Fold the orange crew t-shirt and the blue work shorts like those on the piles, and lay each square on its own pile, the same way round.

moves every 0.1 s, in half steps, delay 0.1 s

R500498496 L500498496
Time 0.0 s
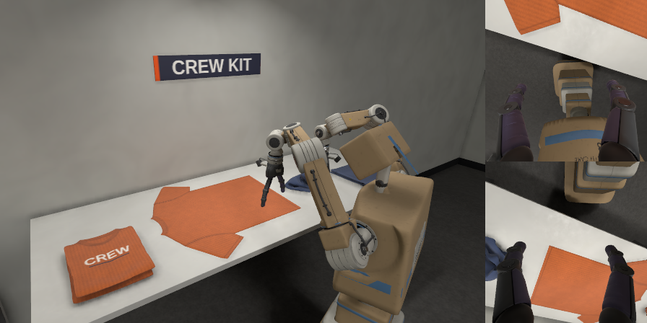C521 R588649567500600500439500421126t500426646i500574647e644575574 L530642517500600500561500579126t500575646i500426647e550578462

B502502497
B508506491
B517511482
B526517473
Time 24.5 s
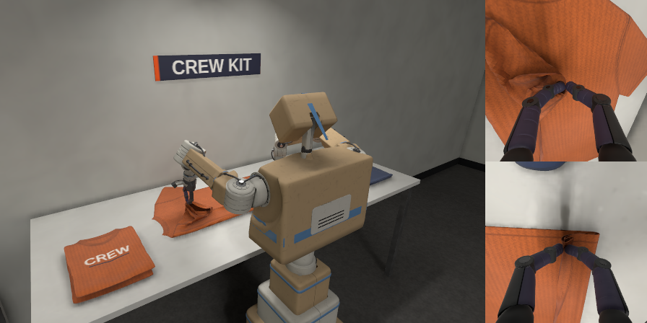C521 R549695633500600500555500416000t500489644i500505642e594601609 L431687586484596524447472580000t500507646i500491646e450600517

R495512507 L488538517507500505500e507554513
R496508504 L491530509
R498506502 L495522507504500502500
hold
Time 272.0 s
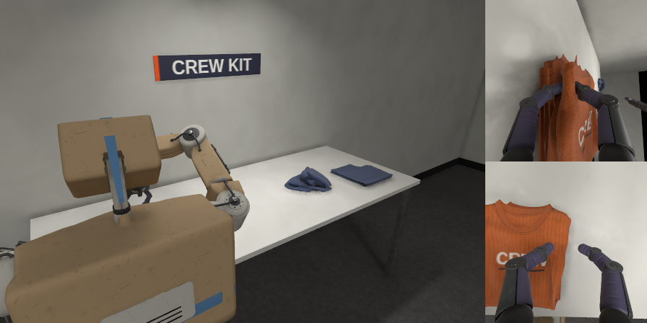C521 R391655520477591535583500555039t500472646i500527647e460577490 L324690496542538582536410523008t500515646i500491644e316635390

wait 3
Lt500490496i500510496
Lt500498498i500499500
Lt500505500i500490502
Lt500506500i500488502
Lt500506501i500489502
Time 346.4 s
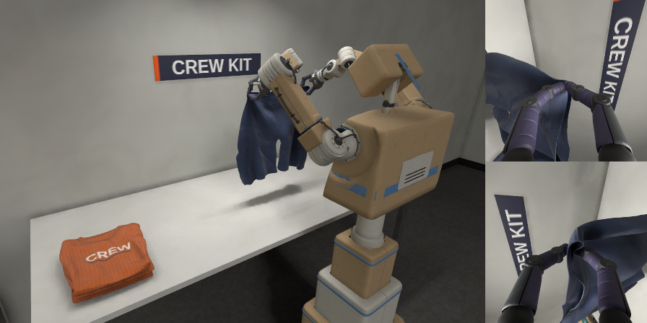C521 R575555651451547573526588461000t500500644i500516644e663527600 L508555605450547573474412539000t500506646i500491645e527521502

hold
hold
hold
hold
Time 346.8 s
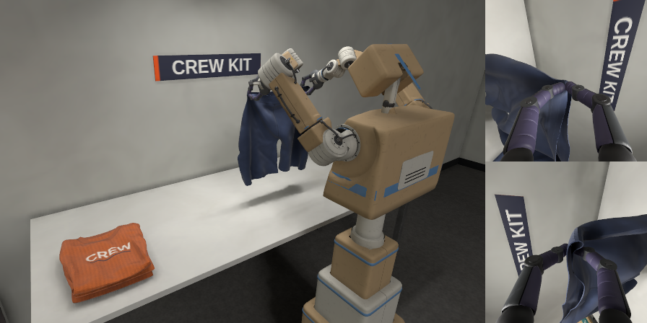C521 R576555651451547573526588461000t500500644i500516644e663527600 L508555605450547573474412539000t500506646i500491645e527521502

hold
hold
hold
hold
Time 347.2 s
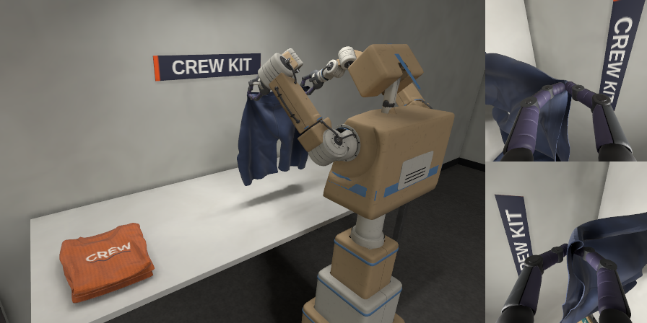C521 R576555651451547573526588461000t500500644i500516644e663527600 L508555605450547573474412539000t500506646i500491645e527521502

hold
hold
hold
hold
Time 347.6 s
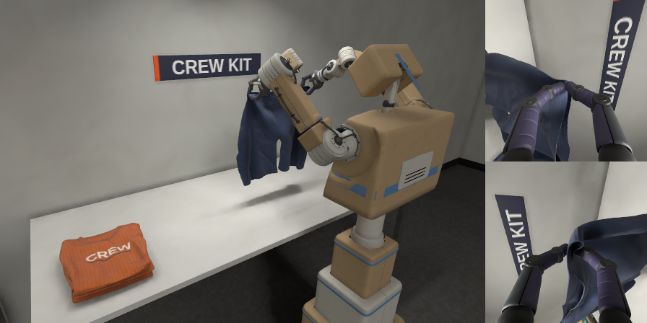C521 R575555651451547573526588461000t500500644i500516644e663527600 L508555605450547573474412539000t500506646i500491645e527521502

hold
hold
hold
hold
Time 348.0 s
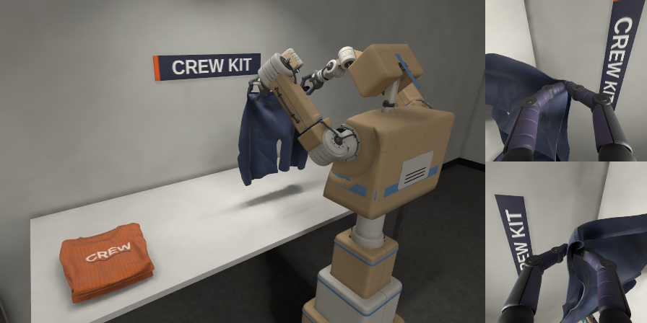C521 R575555651451547573526588461000t500500644i500516644e663527600 L508555605450547573474412539000t500506646i500491645e527521502

hold
hold
hold
hold
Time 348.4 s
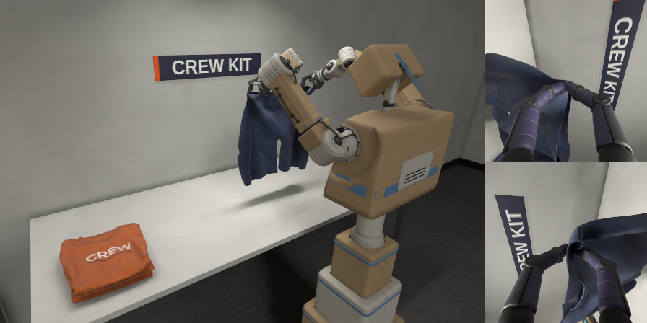C521 R575555651451547573526588461000t500500644i500516644e663527600 L508555605450547573474412539000t500506646i500491645e527521502

hold
hold
hold
hold
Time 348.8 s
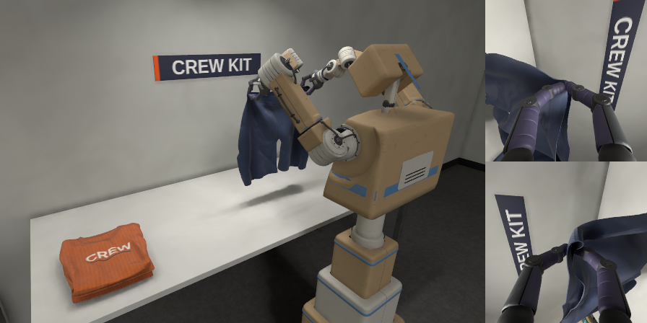C521 R575555651451547573526588461000t500500644i500516644e663527600 L508555605450547573474412539000t500506646i500491645e527521502

hold
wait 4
B502500500
B508500499
R500498498 B518501498
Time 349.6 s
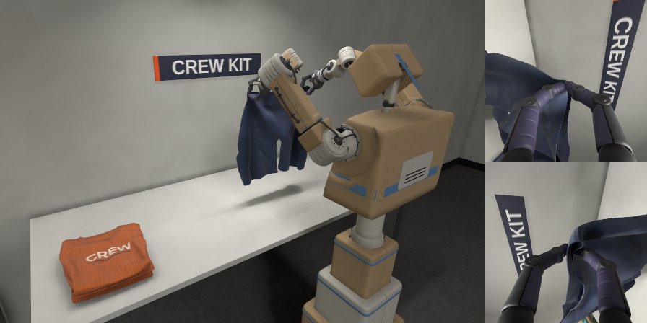C521 R575555651451547573526588461000t500500644i500516644e663527600 L508555605450547573474411539000t500506646i500491645e527521502

B526502498
B531502497
B533501497
B530501497
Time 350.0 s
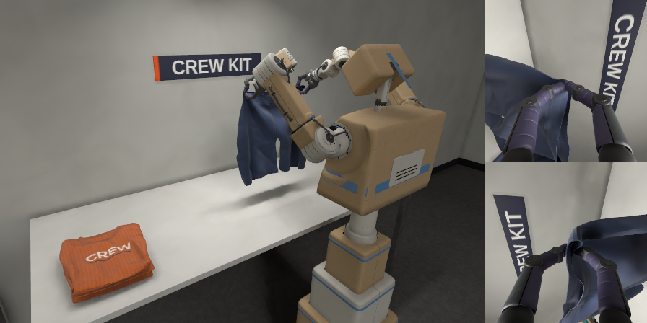C521 R570556659451547573526588461000t500500644i500516644e657527608 L502556614451547573474412539000t500506646i500491645e521522511

B524501498
B515501498
hold
hold
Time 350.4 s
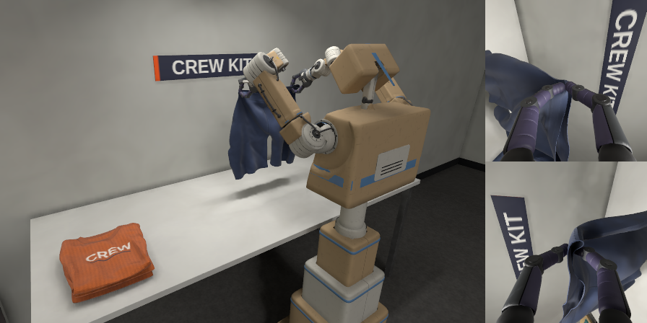C521 R565556667452547574526588461000t500500644i500516644e653527615 L497555622451547574474412539000t500506646i500491645e515521519

hold
hold
Rt500524484
hold
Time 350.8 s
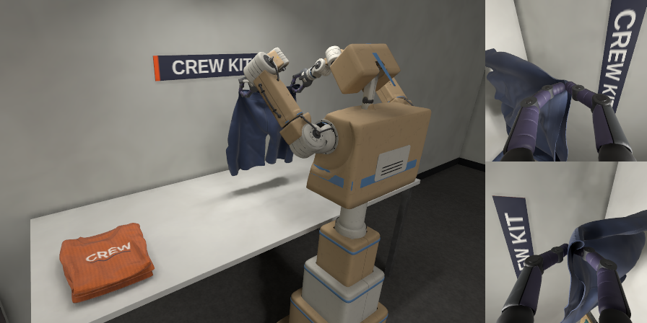C521 R566555667452547574525588461000t500500644i500516644e652527615 L498555622451546574475411539000t500506646i500491645e515521519

hold
hold
R502496496
hold
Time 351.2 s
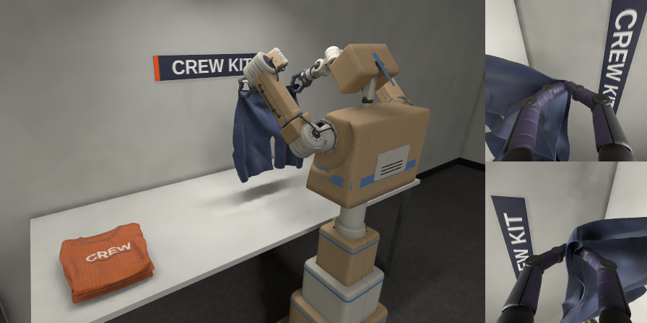C521 R566555667452547574526588461000t500500644i500516644e652527615 L497555622451547574474412539000t500506646i500491645e515521519

R500500500 L500500500
R497506506 L495506507
R492512513502500500500 L490512515
R485520522 L485520522502500502500
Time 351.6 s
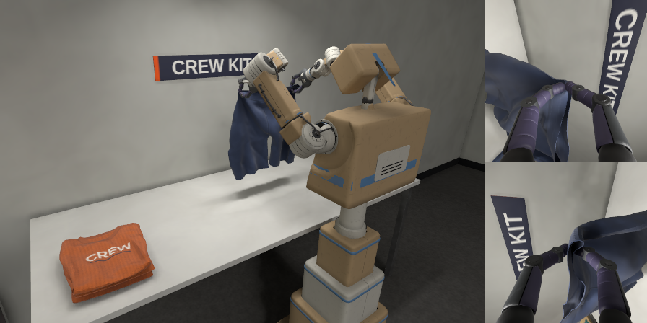C521 R565556668452547574526588461000t500500644i500516644e652527616 L497556623451547574474412539000t500506646i500491645e515522520

R482528530504500502500 L481526528504500502500
R480530532 L478530532504500502500
R480528532504500502500 L478530532
R480526532504500502500 L480528530504500502500
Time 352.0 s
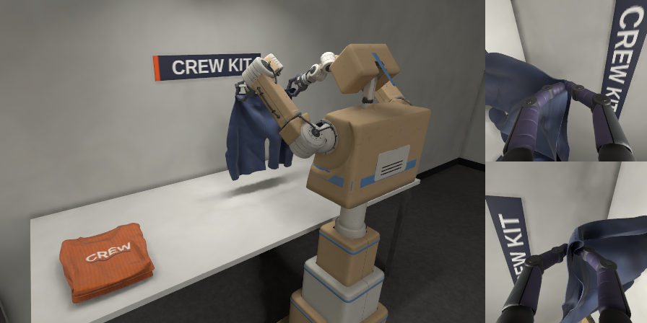C521 R561562674451545575525589462000t500500644i500516644e649532618 L493562629450545574475411538000t500506646i500491645e514526525

R482528532504500502500 L480528530
R482528532504500502500 L480528532504500502500
R480528532 L480528532
R480528532504498502500 L480528532504502502500
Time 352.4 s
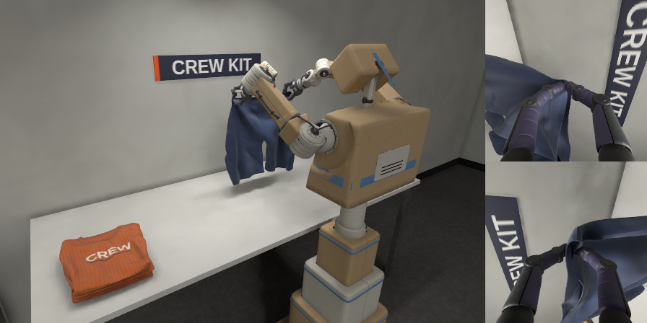C521 R557568682451544576524590464000t500500644i500516644e645537620 L488568637450544575476410537000t500506646i500491645e513532530

R480528530504498502500 L478528532
R485526528504500502500 L481526528504500500500
R485524524 L485524524504500500500
R490516517504500502500 L490518517
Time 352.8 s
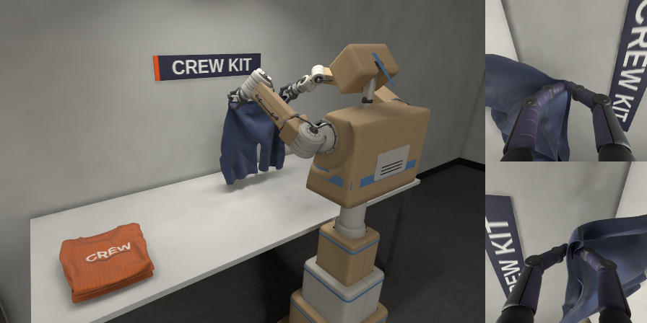C521 R552575689450542576523591465000t500500644i500516644e641543622 L484574644450542576477409535000t500506646i500491645e513538535

R495510511 L491510509502500502500
R500502504 L496502502
L500498498
hold
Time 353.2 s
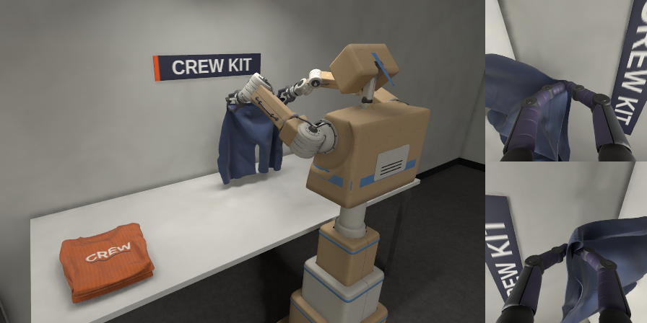C521 R550578692450540577522591466000t500500644i500516644e639546622 L482578647450541576478409535000t500506646i500491645e514541538

hold
L502498496
hold
hold
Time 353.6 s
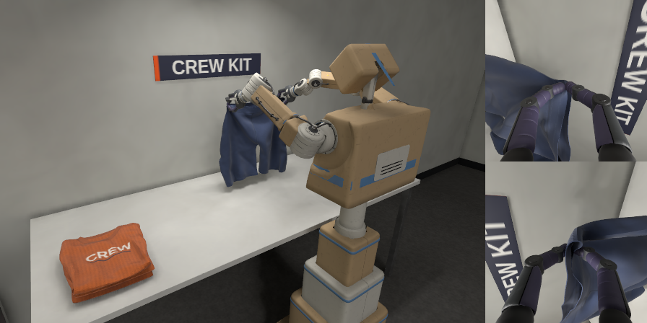C521 R550578692450540577522592466000t500500644i500516644e639546622 L482577647450541576478409534000t500506646i500491645e514542538

hold
hold
hold
R501496494
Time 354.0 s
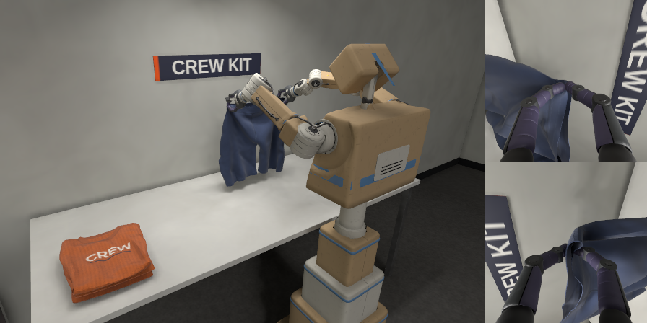C521 R550578692450540577522592466000t500500644i500516644e639546622 L482578647450541576478409534000t500506646i500491645e514542538

hold
hold
hold
R507514491498500498500 L505514491498500498500
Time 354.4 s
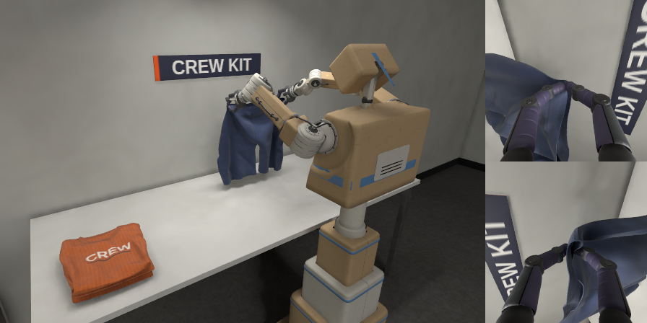C521 R550577692450540577522592466000t500500644i500516644e639546622 L482578647450541576478409534000t500506646i500491645e514542538

R512532485494500497500 L510532485496500496500
R517552478491500495500 L515552476495500495500
R521562472491500495500 L518562470491500495500
R524568467489498493500 L520568464489500493500e488514499
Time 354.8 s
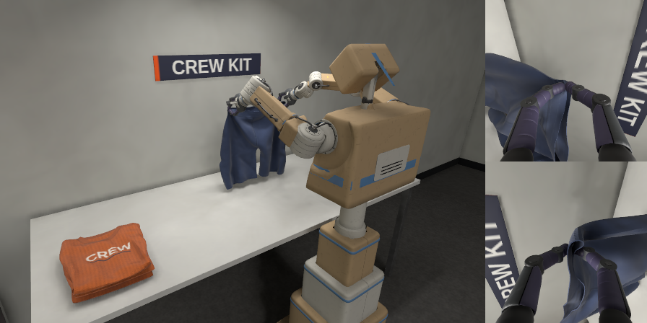C521 R552584690451544575524590463000t500500644i500516644e640547623 L483584645451544575476410536000t500506646i500491645e512543537

R527568463489498493500 L525568463489500493500e490514499
R527564459489500493500 L527564459491500493500e488512497
R529564455491500493500 L529564455491500493500
R532558451491500493500e507510507 L530558451491500493500
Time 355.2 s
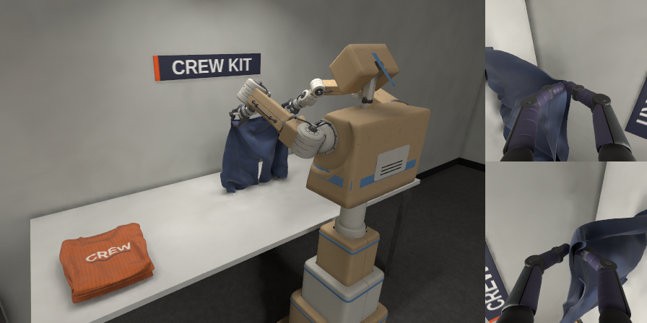C521 R556598683453551571528586457000t500500644i500516645e644551626 L488598638453551572472414543000t500506646i500491645e509545536

R534556450491500493500 L532556449491500493500
R532552449491500493500 L532554449489498493500
R534552450491500493500 L532554449489498495500
R534552450489500493500 L534552450491500495500
